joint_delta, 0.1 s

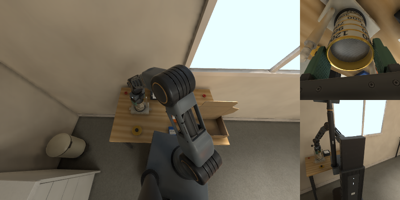R joints -48 38 99 0 44 -15, 378 356 154, 0 0 -100, 89 -45 0, 75. Torso joints 569. Base. Head 13 58. Camera 7 182 782, 52 12 -85, 23 -97 0

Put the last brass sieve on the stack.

R500500500500500500513 B500500500
